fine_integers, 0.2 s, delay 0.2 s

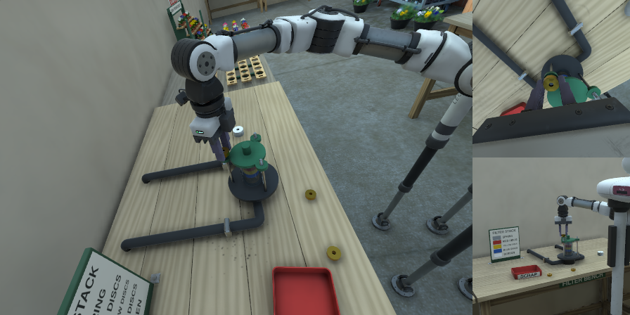R 824 161 181, 0 0 -100, -25 -97 -1, 28. Base. Camera 673 526 534, 23 -68 -70, -97 -14 -19
82412,16103,18126,-31121,3935,-46,2808,0,0,0

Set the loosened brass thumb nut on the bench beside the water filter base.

82504,16124,18130,-29962,-9515,-152,8,-11,2,0
